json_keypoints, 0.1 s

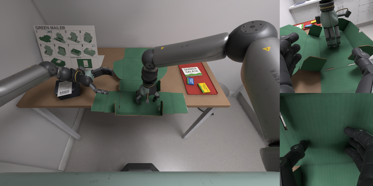R 530 -43 820, 3 1 -100, 2 100 1, 80, tips 0 -45 145, 23 41 145, 0 52 147, -23 45 146. L 563 174 943, -9 -98 -17, -95 14 -29, 102, tips 0 61 146, 23 -59 147, 0 -59 147, -23 -59 147. Base. Head 0 52. Camera 127 2 1406, 61 0 -79, 0 -100 0
{"right": {"points": [526.1, -44.0, 939.9, 529.1, -93.1, 819.6, 530.9, 6.4, 820.2], "thumb": [0.0, -44.9, 144.8], "index": [23.0, 40.6, 145.4], "middle": [0.0, 52.4, 146.5], "ring": [-23.0, 44.8, 146.4]}, "left": {"points": [574.0, 291.3, 964.2, 505.3, 182.0, 925.9, 621.1, 165.2, 961.1], "thumb": [0.0, 60.9, 145.6], "index": [23.0, -58.9, 146.8], "middle": [0.0, -59.0, 147.1], "ring": [-23.0, -59.0, 146.9]}, "base": [0.0, 0.0, 0.000], "head": [-0.003, 0.909]}

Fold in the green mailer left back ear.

{"right": {"points": [524.5, -44.8, 927.4, 528.1, -95.2, 807.8, 530.2, 4.0, 807.2], "thumb": [0.0, -45.9, 145.3], "index": [23.0, 44.3, 146.7], "middle": [0.0, 50.7, 146.3], "ring": [-23.0, 45.2, 146.4]}, "left": {"points": [572.5, 290.2, 959.4, 503.1, 177.8, 929.0, 625.7, 165.5, 957.1], "thumb": [0.0, 63.5, 145.6], "index": [23.0, -62.1, 146.8], "middle": [0.0, -62.2, 147.1], "ring": [-23.0, -61.7, 147.0]}, "base": [-0.1, 0.0, 0.000]}
